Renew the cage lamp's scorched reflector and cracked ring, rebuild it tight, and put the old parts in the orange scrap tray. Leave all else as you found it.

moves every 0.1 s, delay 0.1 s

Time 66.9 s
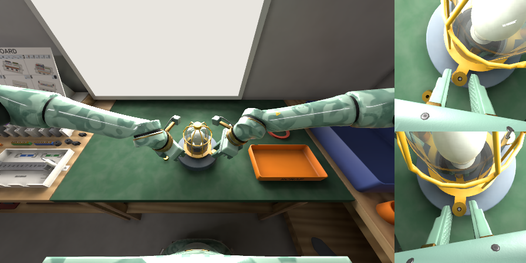C548 R516617323459590515535500594029e601536296 L483617325533590528563501422029e402536298 E500549

R500499501501539501500 L500499500500538499500
R501499500501539501500 L501499500500538500500
R501499500501539501500 L501499499500538500500
R500500501500537501500e476504512 L500500498500538499500
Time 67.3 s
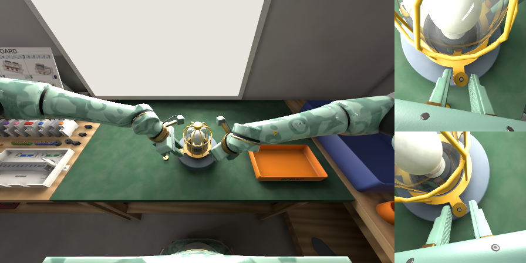C548 R516617323475590536582500557029e598541298 L483617325543590504509500400029e401532297 E500549

R500500501500534500500 L500500498500535500500
R500499500501524500471 L500500498500524500471
R500499499500500500500 L501499499500500500500
R500499499500477499500 L500500499500478500500
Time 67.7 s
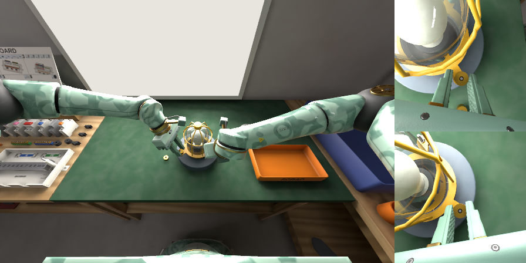C548 R516617323491590543598500520019e589543302 L483616324542590486469500405019e404535299 E500549

R500500499500465499500 L501499501501466500500
R500500499499461499500 L501499500500462500500e492493495
R501500499500460499500 L501499500500460500500e492502496
R501500499500460499500 L500500500500460500500
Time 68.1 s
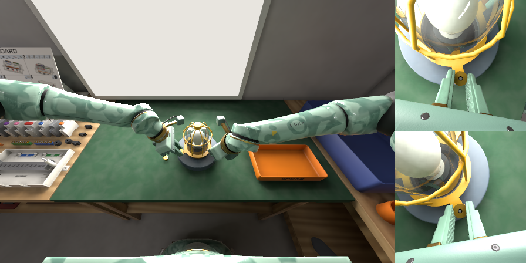C548 R516617323470590532574501567019e598541298 L483617325542590509521500402019e401533297 E500549

R501500499500459498500 L500500500500460499500
R502500499500459498500 L500500500500459500500
R502499499500459499500 L500499500500459500500
R502500500501459499500 L500499500500459500500
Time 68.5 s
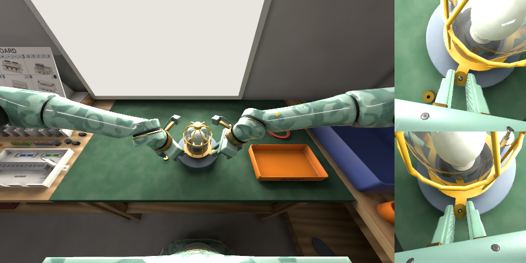C548 R515616322457590509522501598019e601536296 L483616325529590532574501432019e401536297 E500549

R502499500501462499500 L500499500500462500500
R502499501501466499500 L500499500501466500500e524503510
R502499501
R502499502501508499500 L501499500500508500500
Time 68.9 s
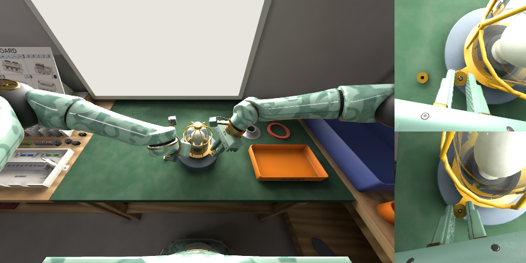C548 R515617322458589486469501595019e597537298 L483617325509590543598500479019e410540302 E500549

R502499502501528499510 L501499500500528500510
R502500502501536500500e512494493 L501500500500537500500
R502499501501539501500 L501500499500539500500
R501499500500540500500 L500499499500540499500e483488491
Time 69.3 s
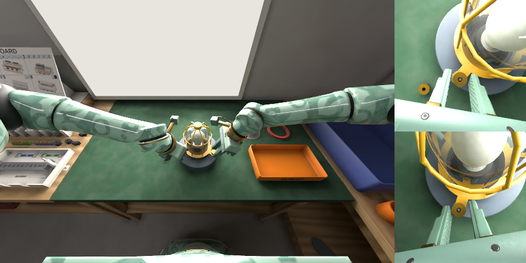C548 R516617323457590504510500599029e599536297 L483617325525590535581501441029e404539299 E500549

R499499500500540500500 L499499499500540499500
R499500500501539501500 L500500499499538500500
R500499501501539501500 L501499499500538500500
R501499501500539501500 L501499499500539500500
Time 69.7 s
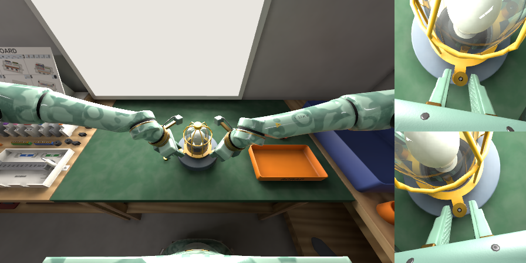C548 R516617323467590528565500576029e600537297 L483617325541590514533500406029e400533297 E500549

R500500500500538500500 L500499499500538500500
R500500500501537500500 L500499499499537500500
R500499500501534500500e476504511 L500500498499534500500
R501500499500518500471 L501500498500518499471
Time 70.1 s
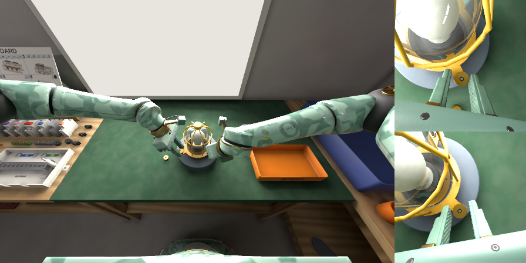C548 R516617323487590542595500530029e593542301 L483616325542590490478500402029e402535298 E500549

R500500500500492500500 L500500499501493499500
R501500500500473499500 L500499501501474500500
R501500500500465499500e522491490 L500499501500465501500
R501500499500462499500 L500499501500462500500e494491496
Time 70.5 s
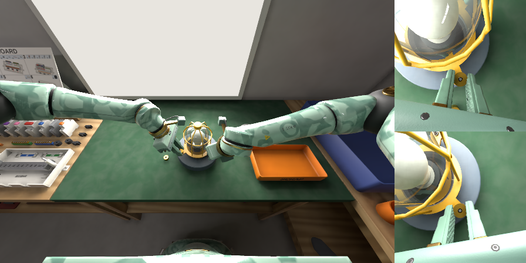C548 R516617323480590539589500545019e593542301 L483617325544590497494500400019e402535298 E500549

R501500499500461499500 L500499500501462500500
R501500499500461499500 L499500500500462501500
R501500499500461499500 L499500500500461500500
R502500500500461498500 L499499500500460500500
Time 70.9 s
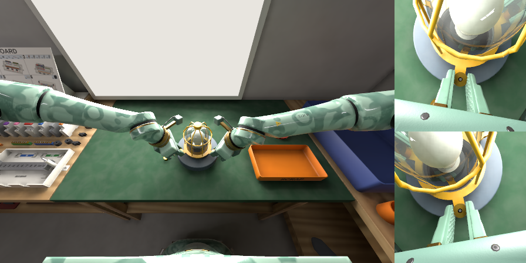C548 R515617323461590521549501587019e600537297 L483617325537590522550501413019e401532297 E500549

R502500500501460498500 L500499500500460500500
R502500500501460499500 L500499499500460500500
R502500501501462499500 L500499499500462500500
R502500501501466499500 L500499499500466499500e524503510
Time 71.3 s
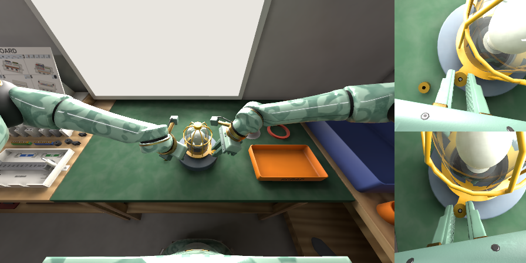C548 R515616322456590495491501600019e599535297 L483616325518590540591501458019e406537300 E500549

hold
R502500502501508500500 L501499499500508500500
R502500502501527500510 L501499499499527500510
R502500502501536500500e510492494 L501500498499536500500
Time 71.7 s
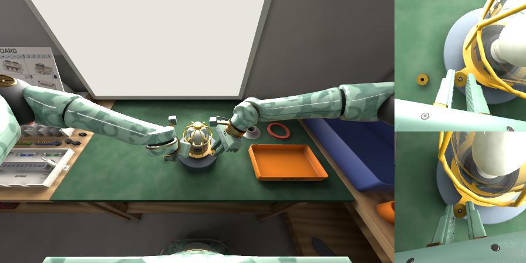C548 R515616322456590491482501598019e597536299 L483616325515590542594500466019e410538302 E500549

R502499501501539500500 L501500498500539500500
R501499500501540500500 L500499499500540500500
R500499500500540500500 L499499499500539500500
R500499501500539501500 L500499500500538499500
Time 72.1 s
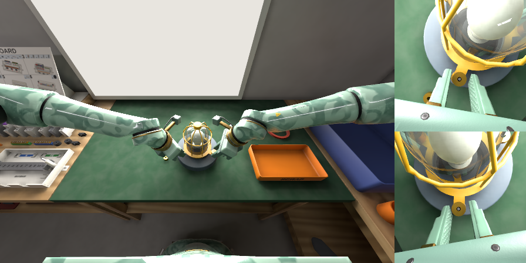C548 R516617323460590517539500592029e600533297 L483616325535590526559501419029e401535298 E500549

R500499501501538501500 L501499500499537499500
R500500501501538501500 L501499500500538500500
R500500501501538501500 L500500499500538500500
R500500500500537500500 L500500498499537500500
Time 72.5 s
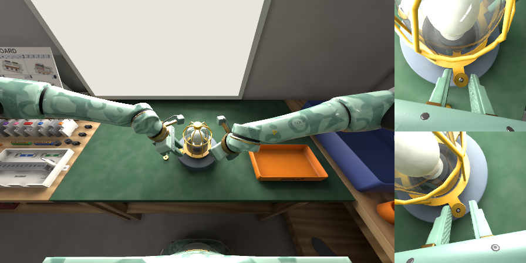C548 R516617323476590536583500555029e597538298 L483616325543590503506501400029e401532297 E500549

R500499499500534500500e474503511 L500499498500535500500
R500499500501526500500 L500499498500526499500
R501499500501513500500 L500499498500513500500
R501500499500503500500
